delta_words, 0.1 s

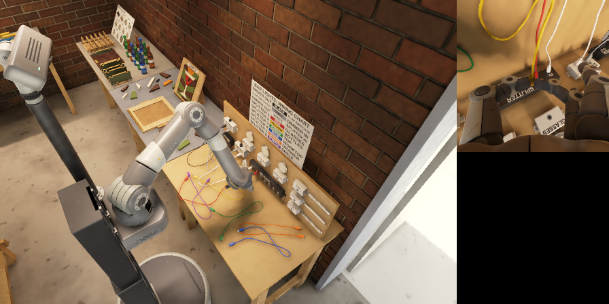R 108 1326 1004, 23 77 59, -42 -47 78, 5, tips 0 -16 159, 30 95 176, 0 12 161, -30 95 176. Base. Camera 2280, 0 74 67, 100 0 0

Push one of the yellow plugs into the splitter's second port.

R right 22 down 30 away 8 tipaway 1 ccw 4 tipleft 2 close 5t500517488i500500500m500474482r500500500 B500500500
